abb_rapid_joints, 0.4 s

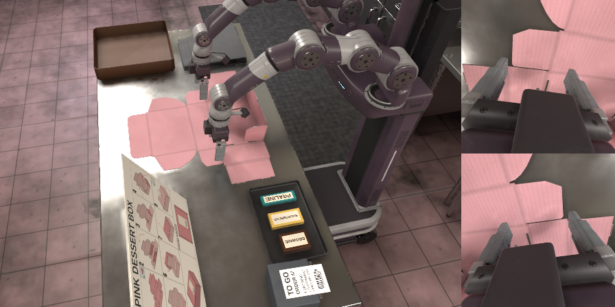R joints -3 61 4 65 4 45 0, 610 -153 48, 8 5 -100, 0 -100 -5, 94. L joints -3 59 10 58 5 48 -1, 614 148 50, 8 -6 -100, -2 -100 6, 94. Torso joints 763. Base. Camera 791 1061 1086, -16 -63 -76, -97 23 1
T_ROB_R: MoveAbsJ [-2.6,61.3,3.6,64.8,3.9,45.3,0.3], vmax, fine, tool0;
T_ROB_R: g_MoveTo 94.0;
T_ROB_L: MoveAbsJ [-2.8,59.4,10.0,58.0,4.6,47.9,-1.1], vmax, fine, tool0;
T_ROB_L: g_MoveTo 93.9;
Set_torso [763.4];
Set_base [0.0,0.0,0.0];

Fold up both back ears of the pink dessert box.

T_ROB_R: MoveAbsJ [-1.8,63.5,2.8,61.8,4.9,45.7,-1.1], vmax, fine, tool0;
T_ROB_L: MoveAbsJ [-2.0,61.3,9.3,55.7,5.9,47.3,-2.8], vmax, fine, tool0;
Set_base [0.0,-0.2,0.0];
